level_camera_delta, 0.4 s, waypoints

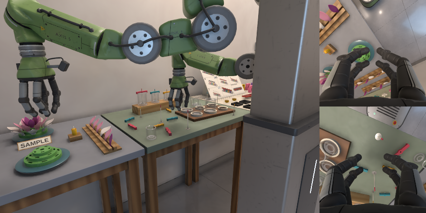R 87 247 924, 0 100 0, -57 0 -82, 51, tips 19 -33 146, 18 34 146, -18 33 147, -18 -33 146. L -337 143 537, 0 100 0, -5 0 -100, 16, tips 18 16 146, 18 -16 146, -18 -16 146, -18 16 146. Base. Camera 1149, -1 26 97, 100 4 0

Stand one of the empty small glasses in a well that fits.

R385517380499450500501t500501500i500500500m500500500r500500500 L500500500500500500501i500499500m500499500r500501500 B500500500
